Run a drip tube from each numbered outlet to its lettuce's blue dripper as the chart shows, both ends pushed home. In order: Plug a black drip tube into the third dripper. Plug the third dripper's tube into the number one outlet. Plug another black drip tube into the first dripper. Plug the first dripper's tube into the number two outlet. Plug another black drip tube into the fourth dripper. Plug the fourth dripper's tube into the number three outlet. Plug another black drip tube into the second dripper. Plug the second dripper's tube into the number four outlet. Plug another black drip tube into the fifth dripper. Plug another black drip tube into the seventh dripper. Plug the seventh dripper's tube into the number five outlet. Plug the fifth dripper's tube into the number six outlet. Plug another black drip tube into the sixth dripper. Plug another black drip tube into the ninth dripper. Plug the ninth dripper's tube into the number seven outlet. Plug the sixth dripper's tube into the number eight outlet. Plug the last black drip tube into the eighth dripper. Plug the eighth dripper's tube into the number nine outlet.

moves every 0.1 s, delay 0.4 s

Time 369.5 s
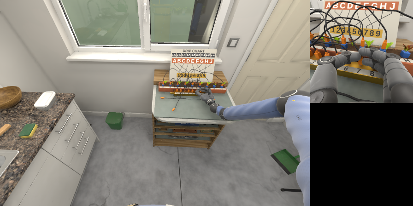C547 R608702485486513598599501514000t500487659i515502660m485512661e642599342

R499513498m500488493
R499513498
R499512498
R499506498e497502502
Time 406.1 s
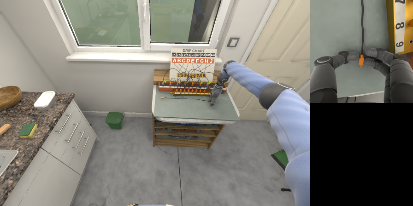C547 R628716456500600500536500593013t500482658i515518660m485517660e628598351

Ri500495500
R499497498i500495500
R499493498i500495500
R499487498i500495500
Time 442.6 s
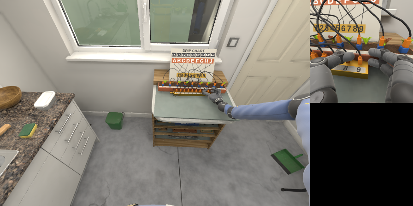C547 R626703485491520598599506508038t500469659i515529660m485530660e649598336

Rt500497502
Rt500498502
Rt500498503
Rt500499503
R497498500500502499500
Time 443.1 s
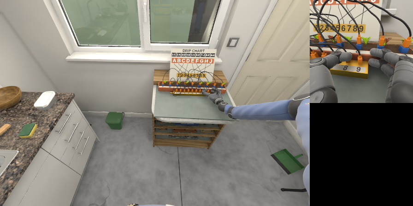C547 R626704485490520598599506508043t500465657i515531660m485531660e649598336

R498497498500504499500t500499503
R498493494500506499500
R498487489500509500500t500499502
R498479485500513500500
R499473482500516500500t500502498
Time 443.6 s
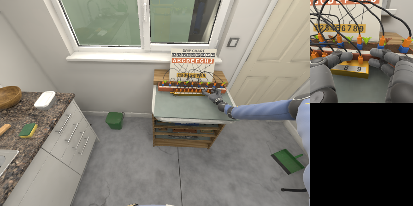C547 R626704485492520598600506507042t500466659i515531660m485531660e650598336

R500468479499516500500t500503498
R502469474497514499500
R504471467496510499500
R507475460494506500500
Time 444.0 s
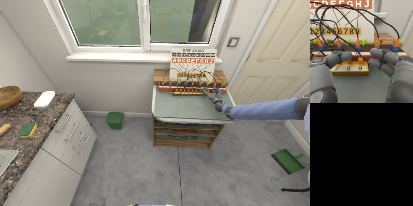C547 R626698479507520598600506492043t500465661i515531660m485531660e654593334

R510476456493502501500
R510477454493500500500e532475466
R509480457493500500500
R507483463493500500500
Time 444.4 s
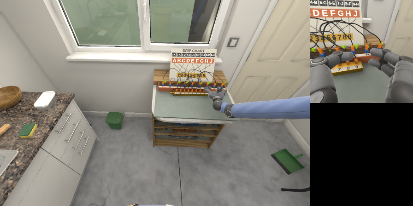C547 R628686467524525594596504474041t500468659i515531660m485531660e662585328

R505487473495500500500
R503491483497499500500
R501496491
hold
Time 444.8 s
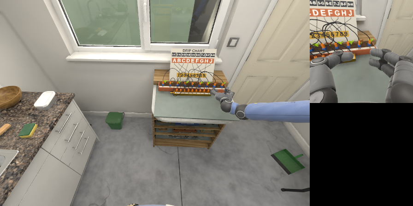C547 R632678449526535590596502472040t500468659i515531660m485531660e676574314

hold
hold
hold
hold
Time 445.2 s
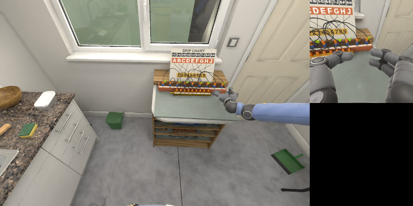C547 R634675443525538589596501473040t500468659i515531660m485531660e681570306

R499498498
hold
R499498499
hold
hold
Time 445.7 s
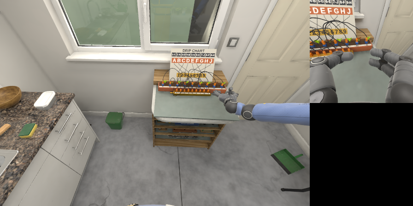C547 R634675443525538589596501473040t500468659i515531660m485531660e682570306

hold
hold
hold
hold
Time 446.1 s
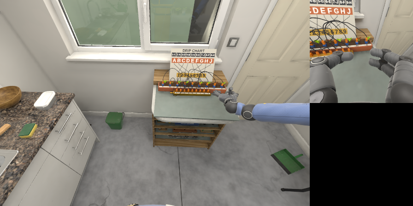C547 R634675443525538589596501473040t500468659i515531660m485531660e682570305

hold
hold
hold
hold
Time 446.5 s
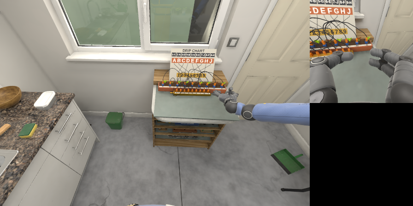C547 R634675443525538589596501473040t500468659i515531660m485531660e682570306

done
